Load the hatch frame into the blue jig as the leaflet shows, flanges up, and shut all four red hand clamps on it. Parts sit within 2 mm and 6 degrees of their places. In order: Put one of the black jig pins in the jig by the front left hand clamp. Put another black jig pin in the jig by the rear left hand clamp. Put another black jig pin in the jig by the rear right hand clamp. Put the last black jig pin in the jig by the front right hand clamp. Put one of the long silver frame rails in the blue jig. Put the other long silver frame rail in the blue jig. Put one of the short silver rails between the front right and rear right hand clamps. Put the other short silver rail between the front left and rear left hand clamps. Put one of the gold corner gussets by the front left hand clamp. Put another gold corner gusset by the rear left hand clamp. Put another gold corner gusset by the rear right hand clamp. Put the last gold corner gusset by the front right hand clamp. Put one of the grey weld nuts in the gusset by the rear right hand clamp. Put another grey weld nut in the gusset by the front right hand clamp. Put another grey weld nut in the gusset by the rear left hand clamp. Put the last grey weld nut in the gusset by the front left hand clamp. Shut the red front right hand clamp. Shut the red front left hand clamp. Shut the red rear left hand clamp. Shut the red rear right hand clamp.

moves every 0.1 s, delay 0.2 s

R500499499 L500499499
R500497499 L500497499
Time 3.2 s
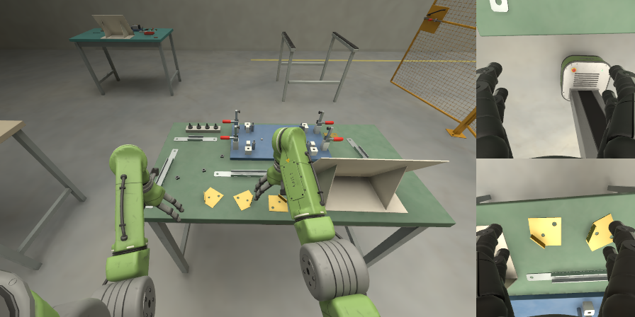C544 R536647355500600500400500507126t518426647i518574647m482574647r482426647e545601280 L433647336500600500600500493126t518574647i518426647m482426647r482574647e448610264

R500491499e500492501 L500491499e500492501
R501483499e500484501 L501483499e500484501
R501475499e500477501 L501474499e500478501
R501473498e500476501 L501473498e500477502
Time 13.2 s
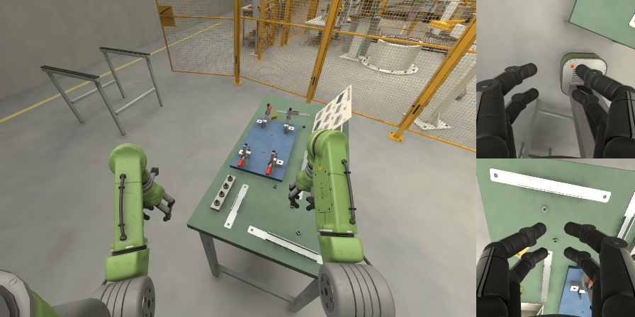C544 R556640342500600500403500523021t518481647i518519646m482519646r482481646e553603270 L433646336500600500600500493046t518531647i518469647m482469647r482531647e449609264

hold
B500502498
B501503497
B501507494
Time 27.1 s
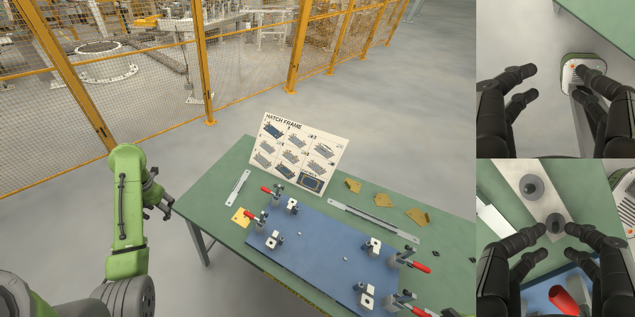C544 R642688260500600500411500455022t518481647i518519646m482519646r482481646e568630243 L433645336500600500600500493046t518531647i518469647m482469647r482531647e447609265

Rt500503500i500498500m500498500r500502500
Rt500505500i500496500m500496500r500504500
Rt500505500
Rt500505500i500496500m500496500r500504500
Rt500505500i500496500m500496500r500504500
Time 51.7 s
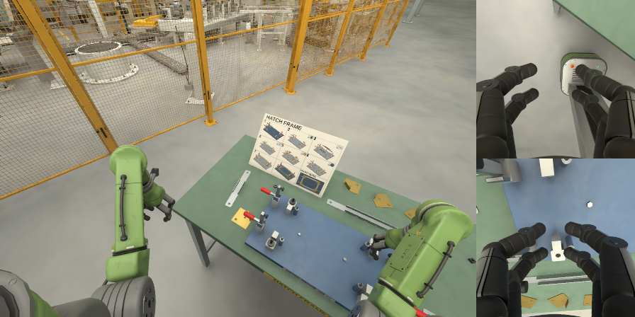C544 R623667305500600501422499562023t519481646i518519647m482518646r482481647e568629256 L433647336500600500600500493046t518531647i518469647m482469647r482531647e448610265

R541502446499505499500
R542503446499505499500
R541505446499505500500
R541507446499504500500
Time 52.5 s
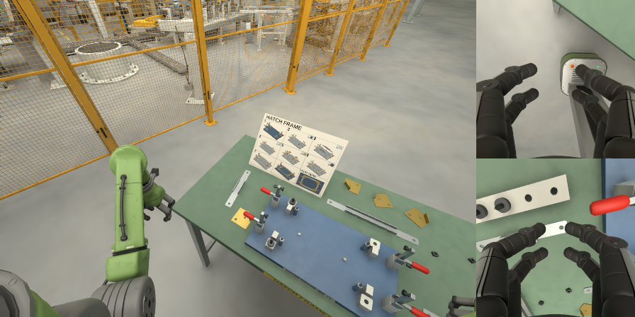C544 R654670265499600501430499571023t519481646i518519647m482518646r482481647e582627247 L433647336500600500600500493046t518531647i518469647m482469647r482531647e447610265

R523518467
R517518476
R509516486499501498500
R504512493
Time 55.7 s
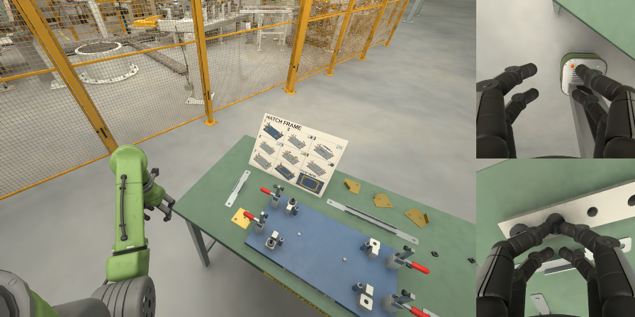C544 R669690245500600500433500575008t519489647i518512647m482511647r482490647e592630241 L432646336500600500600500493046t518531647i518469647m482469647r482531647e447610265

Rt500506498i500493498m500495498r500504498
Rt500510497i500488495m500491495r500509495
Rt500513495i500483493m500487492r500514492
Rm500487493r500513493
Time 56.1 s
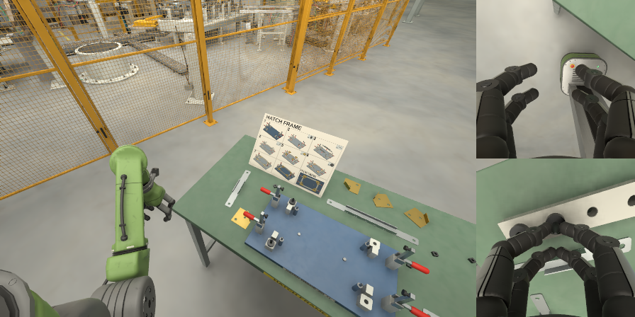C544 R669690245500600500433500575006t519490647i518512647m482507647r482494647e592630241 L432646336500600500600500493046t518531647i518469647m482469647r482531647e447610265

R499495499
R499488499
R499480502
R498475506
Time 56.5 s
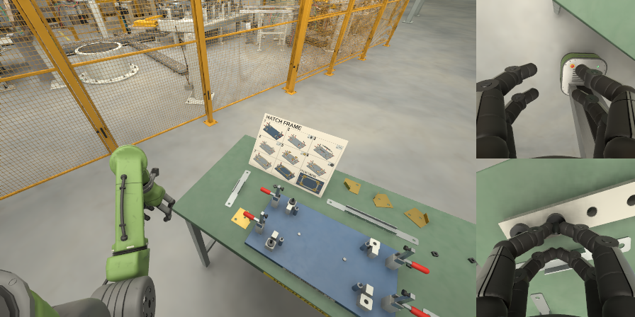C544 R669689245500600500433500575005t519491647i518511647m482506645r482495646e592630241 L432646336500600500600500493046t518531647i518469647m482469647r482531647e447610265

R496471516
R494467529
R493465541
R492466550
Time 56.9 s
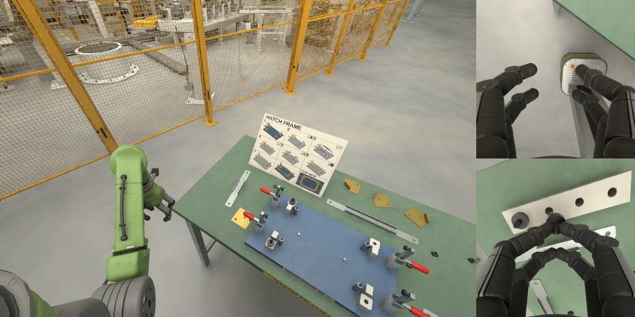C544 R669679249501600500433501575005t519491647i518511647m482506645r482495646e592628242 L432646336500600500600500493046t518531647i518469647m482469647r482531647e447610265

R491471556
R491476559501499501500
R492480560501497501500
R492483560500493500500
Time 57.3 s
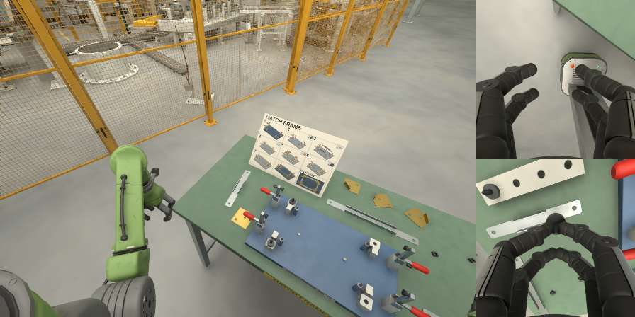C544 R666666270501600499433501575005t519491647i518511647m482506645r482495646e593623249 L433647336500600500600500493046t518531647i518469647m482469647r482531647e447610265

R490487560500489500500
R489490561501487500500
R485493560501485500500
R478499558501484500500
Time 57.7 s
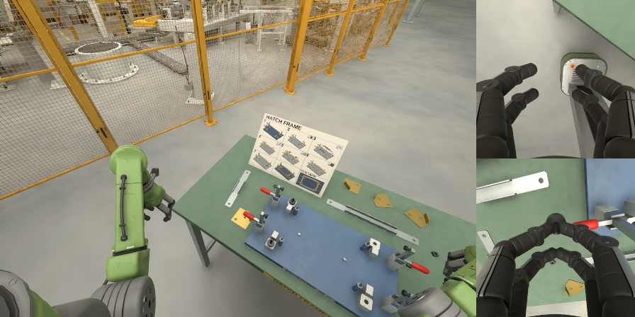C544 R662660295500600499425501567005t519491647i518511647m482506645r482495646e596618261 L432646336500600500600500493046t518531647i518469647m482469647r482531647e447610265

R469505552501484500500
R461510545501485500500
R457515536501486500500
R458519527501488500500
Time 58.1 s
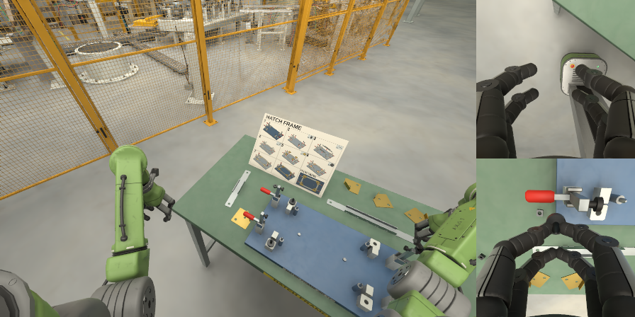C544 R653661318500600499413500549005t519491647i518511647m482506645r482495646e594616272 L432646336500600500600500493046t518531647i518469647m482469647r482531647e447610264

R466520518501491500500
R474520512501494500500
R484519507501496500500
R492515503500497500500
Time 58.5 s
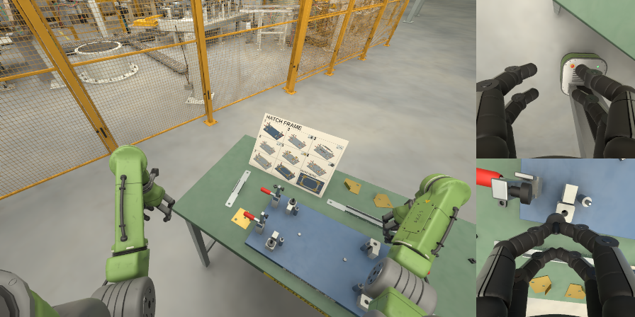C544 R638669329500600500406500535005t519491647i518511647m482506645r482495646e586621275 L433647335500600500600500493046t518531647i518469647m482469647r482531647e448610264

R497509500
hold
R499500499501500500500
hold
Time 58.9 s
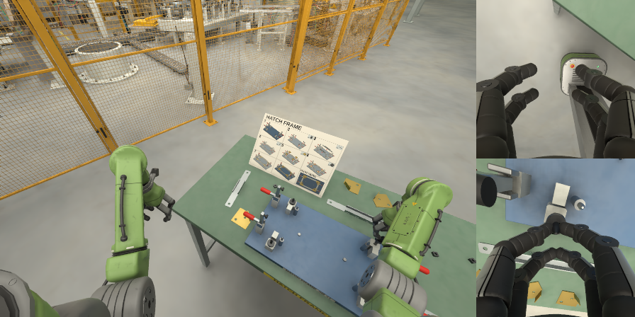C544 R635675331500600500405500531005t519491647i518511647m482506645r482495646e583625275 L432646336500600500600500493046t518531647i518469647m482469647r482531647e447610264

hold
R500499499
R501502499
R501504499
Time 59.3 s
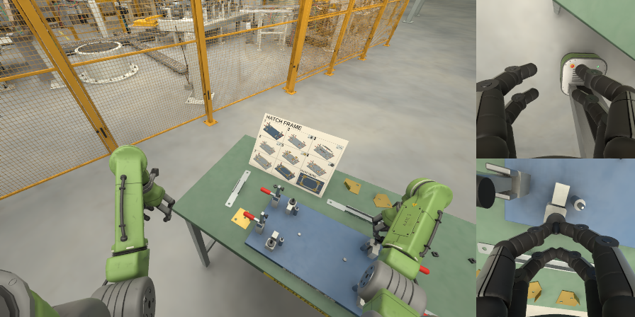C544 R635675331500600500405500531005t519491647i518511647m482506645r482495646e583625274 L433646336500600500600500493046t518531647i518469647m482469647r482531647e447610264

R500504499
R499503499i500483492
R499504499
R499504499
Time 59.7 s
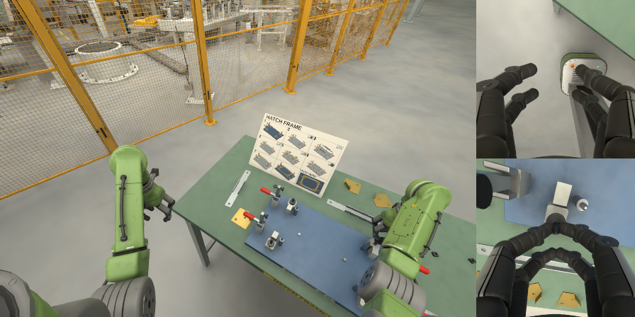C544 R635676331500600500405500531005t519491647i518511647m482506645r482495646e583625274 L432647336500600500600500493046t518531647i518469647m482469647r482531647e447610264

R499505499
R499505499
R499505499
R499504499
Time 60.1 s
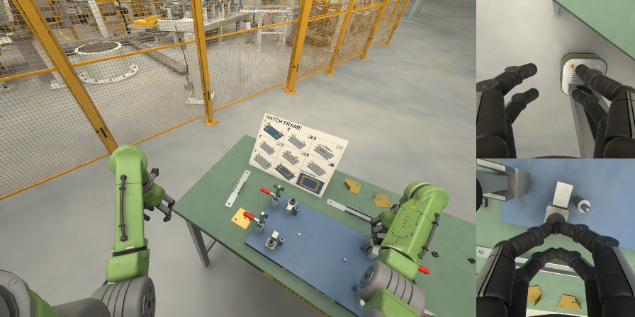C544 R635679331500600500405500531005t519491647i518511647m482506645r482495646e583626274 L433646336500600500600500493046t518531647i518469647m482469647r482531647e447610264

R499504499
R499504499
R499504499
hold
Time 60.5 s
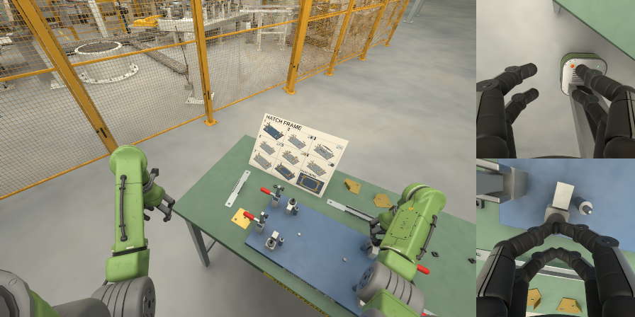C544 R635681331500600500405500531005t519491647i518511647m482506645r482495646e583627274 L433646336500600500600500493046t518531647i518469647m482469647r482531647e447610264

R500500499
hold
R499499499
hold
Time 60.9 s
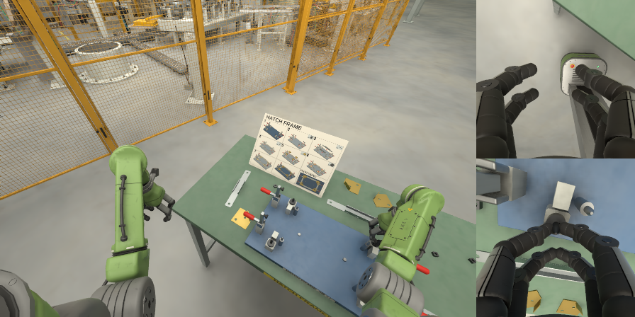C544 R635683331500600500405500531005t519491647i518511647m482506645r482495646e583627274 L433646336500600500600500493046t518531647i518469647m482469647r482531647e447610264

R499500499t500506498i500491497m500494497r500506497
Rt500501500i500500501m500499500r500501500
Rt500499500i500501500m500501500r500499500
Rt500498500i500501500m500501500r500499500
Rt500498499i500502499m500502499r500498499
Rt500497499i500503499m500503499r500497499
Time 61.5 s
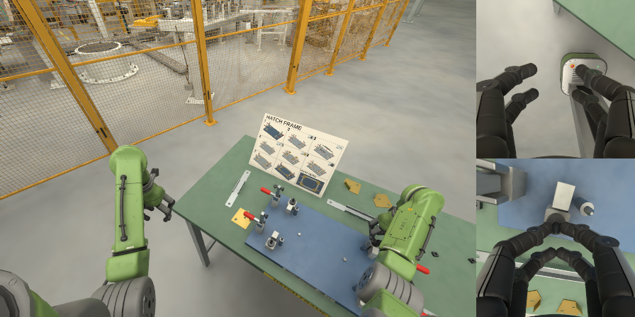C544 R635683331500600500405500531008t519489647i518513647m482508646r482493646e583627274 L433647336500600500600500493046t518531647i518469647m482469647r482531647e448610264

Rt500493499i500508499m500509500r500490500
Rt500494500i500506500m500509501r500490501
R499495499i500503500m500507501r500492501
R499487499m500504501
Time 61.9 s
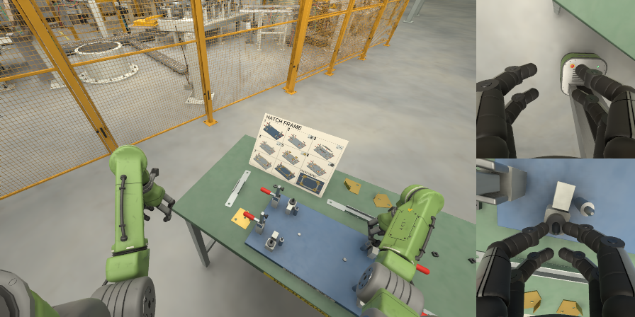C544 R635683331500600500405500531018t519483646i518518646m482513645r482487646e583627274 L433647336500600500600500493046t518531647i518469647m482469647r482531647e447610264

R505479497500504500500
R514473493500512500500r500499500
R524470487500522500500
R532470479500532500500
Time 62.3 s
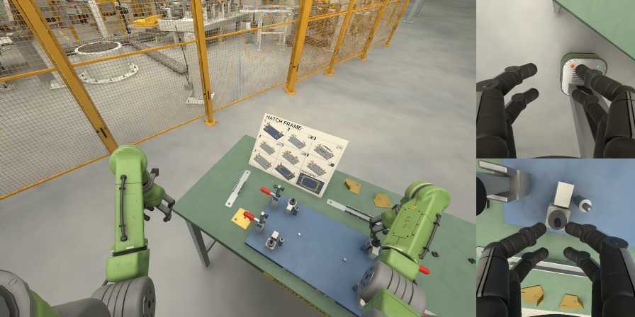C544 R637677330500600500406500535022t519481646i518519646m482518646r482482646e584626274 L433647336500600500600500493046t518531647i518469647m482469647r482531647e448610264

R536476469499539501500
R537483461499541501500
R536491453500533500500
R534497447500521499500
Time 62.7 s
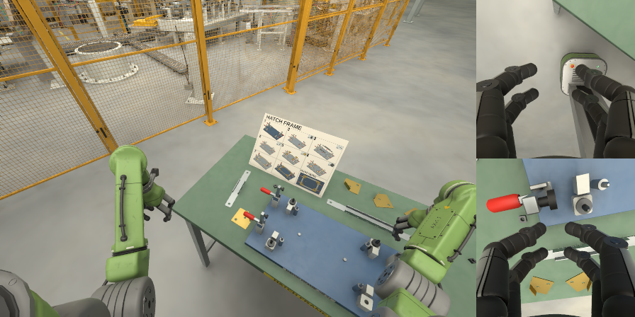C544 R650667321500600500432500574022t519481647i518519646m482518646r482481646e591621273 L433647336500600500600500493046t518531647i518469647m482469647r482531647e447610264

R531501442500510500500
R528503440500504500500
R523503438
R517501436
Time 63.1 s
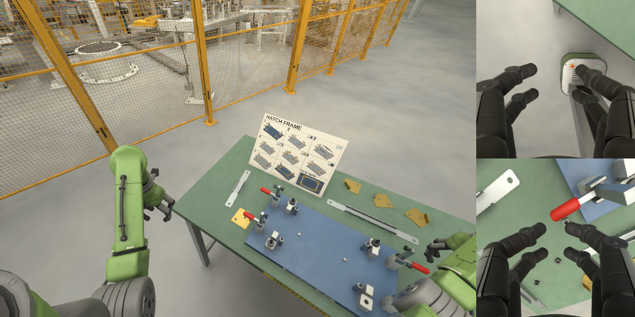C544 R664666299500600501455499589022t519481647i518519646m482518646r482481646e597621265 L432646336500600500600500493046t518531647i518469647m482469647r482531647e447610264

R513501435
R512503434
R512507435
R514510436
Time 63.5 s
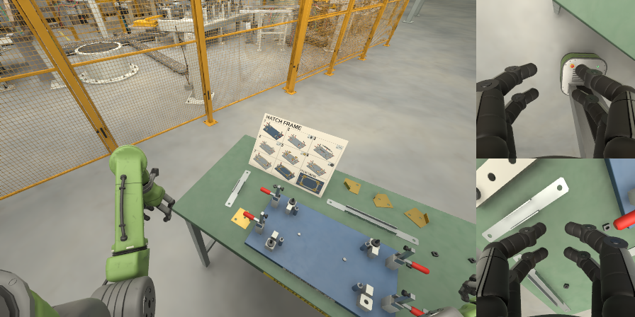C544 R671667273500600501455499589022t519481647i518519646m482518646r482481646e599622254 L432646336500600500600500493046t518531647i518469647m482469647r482531647e447610265

R514515441
R514517447
R511520458
R508521469499500499500
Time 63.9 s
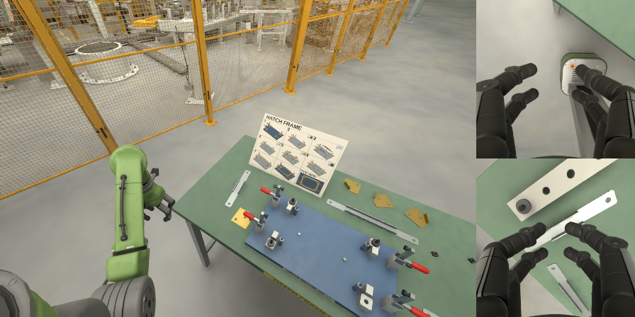C544 R677672249499600501455499589022t519481647i518519646m482518646r482481646e601623244 L432646336500600500600500493046t518531647i518469647m482469647r482531647e447610265

R504520481
R501515491
R500509497
R499504499
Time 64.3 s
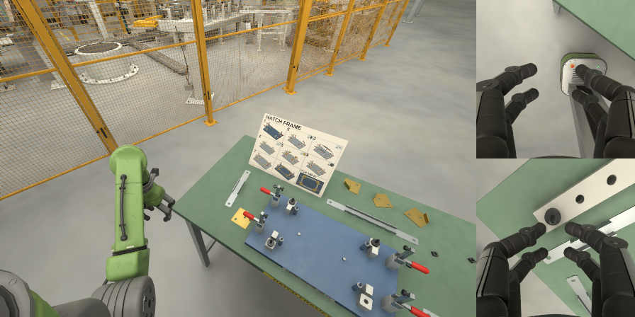C544 R680681237499600500455499589022t519481647i518519646m482518646r482481646e604623238 L432646336500600500600500493046t518531647i518469647m482469647r482531647e447610265

hold
hold
R500504499
R500510499
R500513499
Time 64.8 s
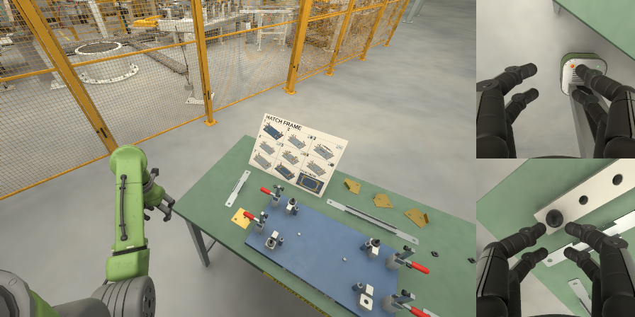C544 R681683237500600500455500589022t519481647i518519646m482518646r482481646e604624238 L432647336500600500600500493046t518531647i518469647m482469647r482531647e447610265

R500512499
R499510500
R499507499
hold
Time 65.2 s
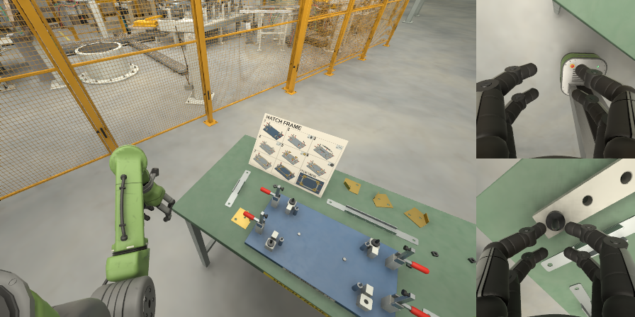C544 R681688237500600500455500589022t519481647i518519646m482518646r482481646e604625238 L432646336500600500600500493046t518531647i518469647m482469647r482531647e447610265

R499500499
hold
hold
Rt500505500i500495500m500495500r500504500
hold
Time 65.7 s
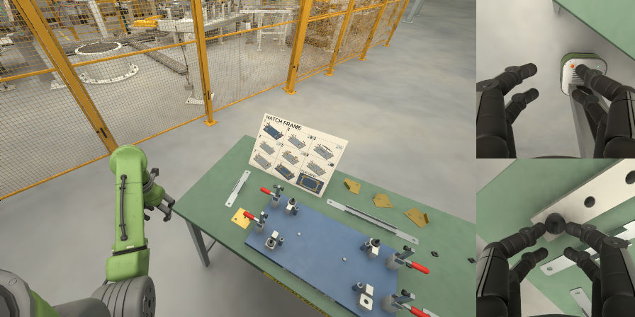C544 R681690237500600500455500589022t519481647i518519646m482518646r482481646e604625238 L432646336500600500600500493046t518531647i518469647m482469647r482531647e447610265

Rt500505500i500495500m500495500r500504500
Rt500505500i500495500m500495500r500504500
Rt500505500i500495500m500495500r500504500
Rt500505500i500495500m500495500r500504500
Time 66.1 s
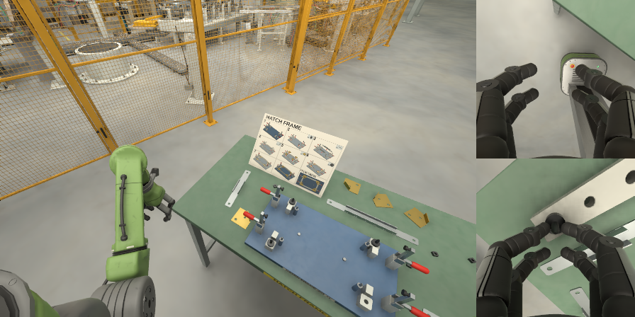C544 R681690237500600500455500589013t519486647i518515646m482514647r482485646e604625238 L432646336500600500600500493046t518531647i518469647m482469647r482531647e447610265

Rt500499500i500500499m500495500r500505500
Rt500499499i500500499m500495500r500505500
Rm500495500r500505500
Rm500497500r500505500
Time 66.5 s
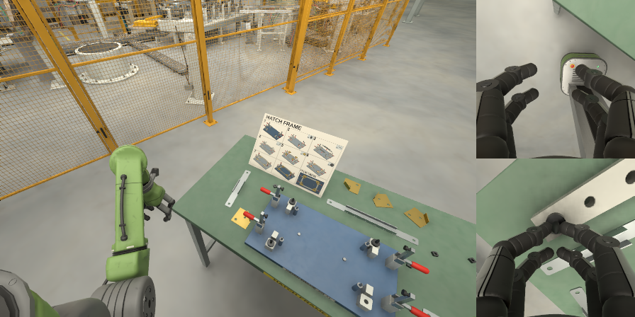C544 R681690237500600500455500589008t519488647i518513647m482508647r482490646e604625238 L432646336500600500600500493046t518531647i518469647m482469647r482531647e447610265

Rt500505498i500495498m500495497r500505497
Rt500509497i500489496m500489494r500510495
Rt500511496i500485494m500485492r500514493
Rr500513493
R499494499
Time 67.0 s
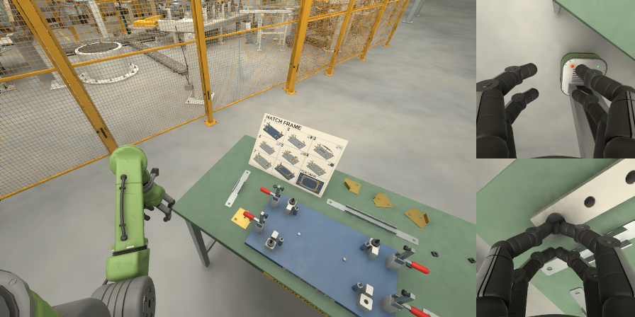C544 R681690237500600500455500589006t519490646i518512646m482505646r482493646e604625238 L432646336500600500600500493046t518531647i518469647m482469647r482531647e447610265

R499487499
R498480501500499500500
R496474503500497500500
R490470512500492500500
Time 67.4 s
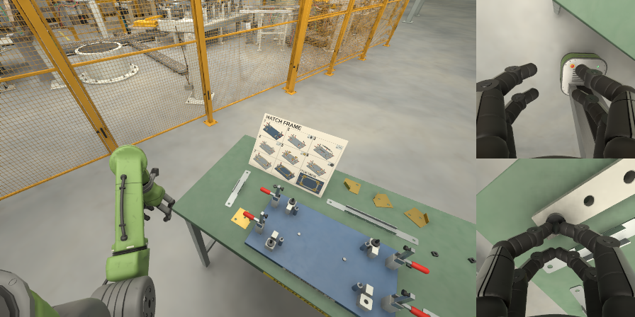C544 R681688237500600500455500589005t519490646i518511646m482505646r482494646e604625238 L432646336500600500600500493046t518531647i518469647m482469647r482531647e447610265

R480468525500486500500
R470470537500480500500
R464475544500475501500
R461481547500472501500
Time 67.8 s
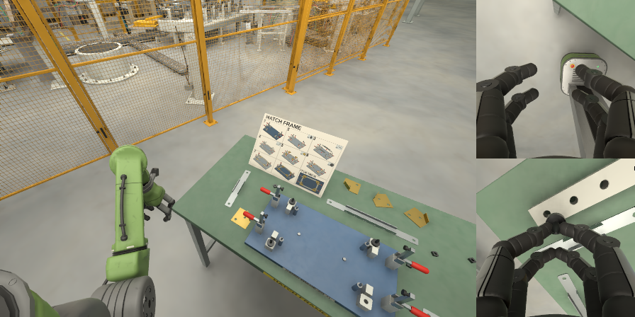C544 R678678240501600500448500586005t519490646i518511646m482505646r482494646e600625240 L432646336500600500600500493046t518531647i518469647m482469647r482531647e447610265

R460486547500469501500
R459489546500467501500
R459491546500466502500
R459492545500465502500
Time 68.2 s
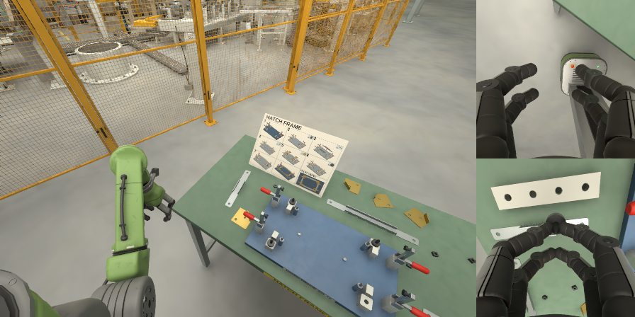C544 R663668260502600500418501558005t519490646i518511646m482505646r482494646e589626246 L432647336500600500600500493046t518531647i518469647m482469647r482531647e447610265

R458494545500464501500
R458495544500463501500
R457496543501462501500
R457496542501462501500
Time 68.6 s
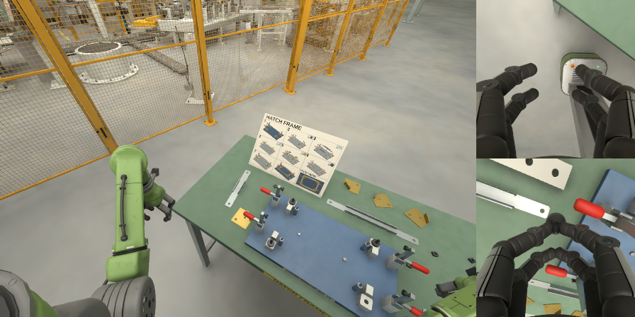C544 R648665277501600499402501519005t519490646i518511646m482505646r482494646e578625251 L433646336500600500600500493046t518531647i518469647m482469647r482531647e447610265

R457497541500462501500
R457498540500462501500
R456499539501461501500
R455500537501461501500
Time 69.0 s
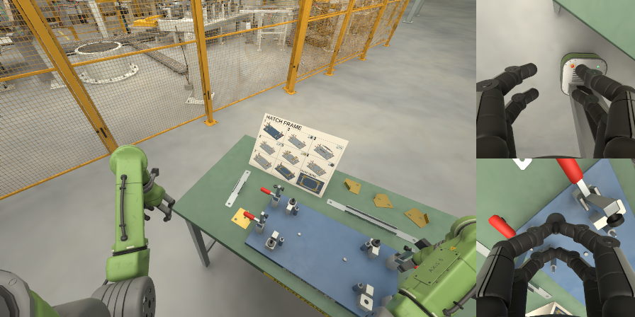C544 R629663297501600499408501461005t519490646i518511646m482505646r482494646e570624253 L433647336500600500600500493046t518531647i518469647m482469647r482531647e448610265

R454499535501462501500
R452500533500463501500
R450500532500463500500
R448502528501463500500
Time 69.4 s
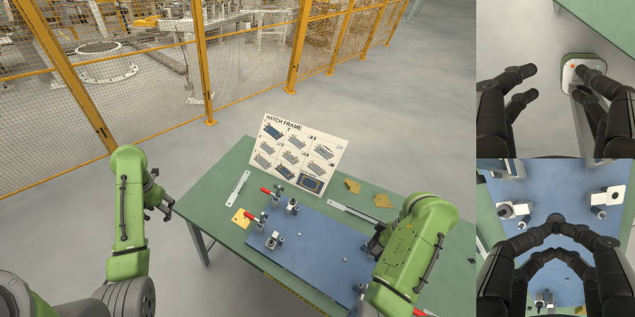C544 R614664310501600500437500423005t519490646i518511646m482505646r482494646e564622255 L433647336500600500600500493046t518531647i518469647m482469647r482531647e448610265

R445502524501464501500
R442502518501465501500
R440503511500466501500
R439503503500468501500
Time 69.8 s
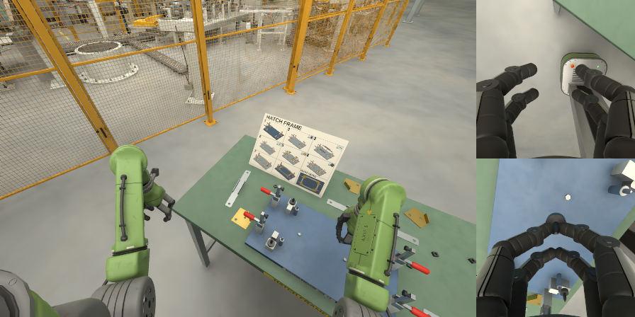C544 R590664324501600500491500400005t519490646i518511646m482505646r482494646e559621257 L433647336500600500600500493046t518531647i518469647m482469647r482531647e448610264

R438504494500470501500
R439503485501472501500e488500477
R441503477501474501500e491500472
R443503470500478501500e494501471
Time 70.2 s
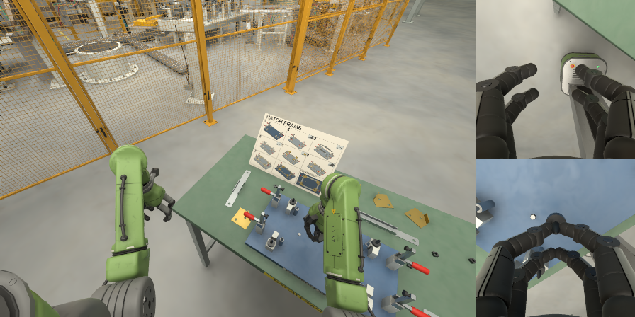C544 R565666327501600499536499407005t519490646i518511646m482505646r482494646e553622253 L433647336500600500600500493046t518531647i518469647m482469647r482531647e448610264

R444504466500484501500e498503471
R446504463500490501500
R448504460
R452503461
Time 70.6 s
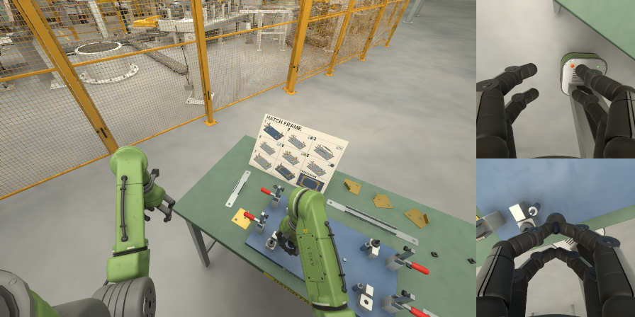C544 R542668316501600501564500423005t519490646i518511646m482505646r482494646e550623241 L433647336500600500600500493046t518531647i518469647m482469647r482531647e448610265

R457503463
R464502468
R471501473499501501500
R479501480
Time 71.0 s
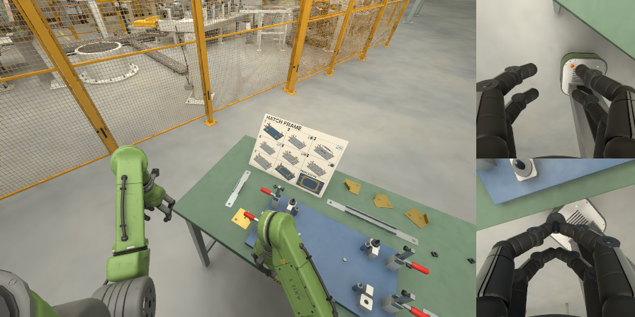C544 R524669303501600501567500426005t519490646i518511646m482505646r482494646e553624233 L433647336500600500600500493046t518531647i518469647m482469647r482531647e448610265

R486501486
R492500492
hold
hold
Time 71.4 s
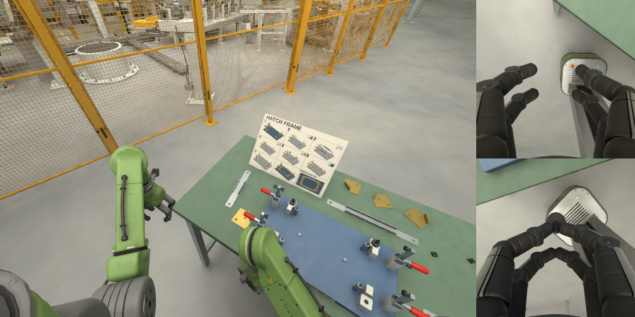C544 R512670293501600501567500425005t519490646i518511646m482505646r482494646e556625232 L433647336500600500600500493046t518531647i518469647m482469647r482531647e448610265

hold
hold
hold
R501500499
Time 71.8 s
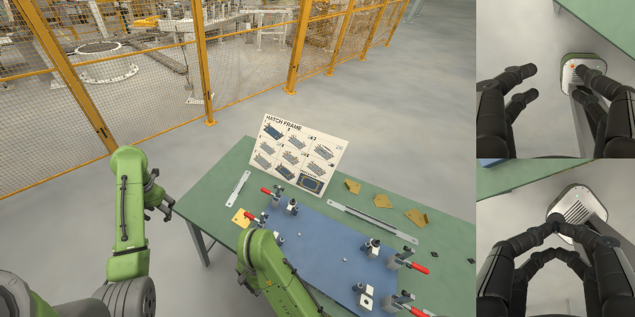C544 R511670292500600500566500425005t519490646i518511646m482505646r482494646e556626232 L433647336500600500600500493046t518531647i518469647m482469647r482531647e448610265

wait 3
B500498500
B499491500
B498482500
B497472500
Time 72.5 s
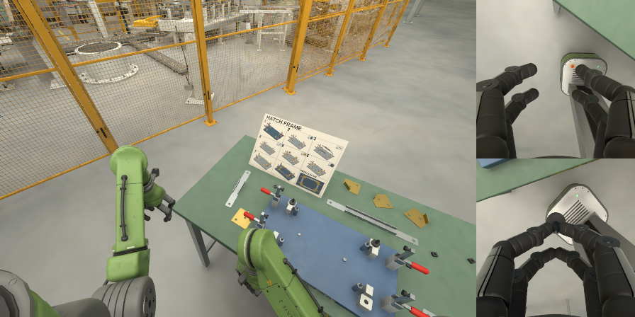C544 R511670292500600500566500425005t519490646i518511646m482505646r482494646e556626232 L433647336500600500600500493046t518531647i518469647m482469647r482531647e448610265

B497463500
B496455501
B495448501
B494442501
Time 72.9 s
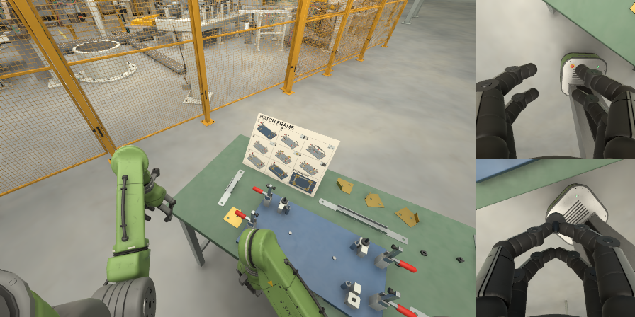C544 R513670292501600500566500425005t519490646i518511646m482505646r482494646e556626232 L434647336500600500600500493046t518531647i518469647m482469647r482531647e448610265

B494437500
B494435500
B494434501
B494434501
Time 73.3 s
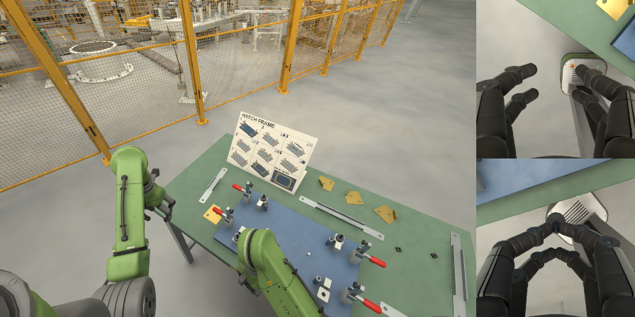C544 R512670292500600500566500425005t519490646i518511646m482505646r482494646e553626232 L433647336500600500600500493046t518531647i518469647m482469647r482531647e445610265

B494435501
B494438500
B495442500
B496448500
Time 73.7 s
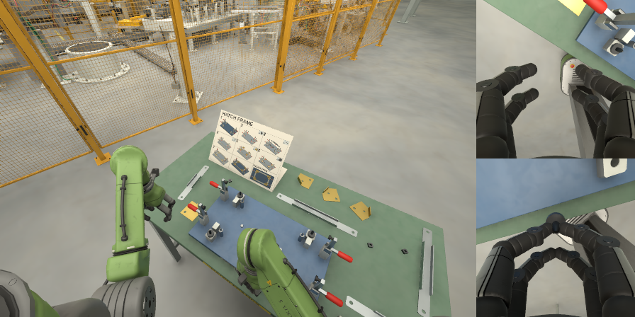C544 R511670292500600500566500425005t519490646i518511646m482505646r482494646e552626233 L432647336500600500600500493046t518531647i518469647m482469647r482531647e444610265

B496456501
B496464501
B497473500
B499482500
